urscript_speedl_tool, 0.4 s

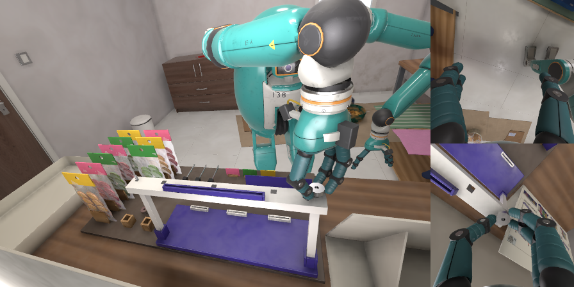R 123 279 273, -1 100 0, 88 1 47, 19, tips 0 -19 146, 12 19 146, -12 17 147. L 590 709 785, 0 100 0, -100 0 2, 126, tips 0 75 145, 12 -74 147, -12 -74 147. Base. Camera 1298, -9 52 85, 98 18 0

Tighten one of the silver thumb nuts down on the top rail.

speedl(in_tool([0.004, -0.001, 0.000, 0.00, 0.02, 1.46]), a=5) # right
rq_move(254) # right
set_thumb([0.000, 0.034, -0.016]) # right
set_index([0.000, -0.022, -0.009]) # right
set_middle([0.000, -0.024, -0.011]) # right
speedl(in_tool([0.000, 0.000, 0.000, 0.00, 0.00, 0.00]), a=5) # left
rq_move(0) # left
set_thumb([0.000, 0.000, 0.000]) # left
set_index([0.000, 0.000, 0.000]) # left
set_middle([0.000, 0.000, 0.000]) # left
set_base([0.000, 0.000, 0.000])
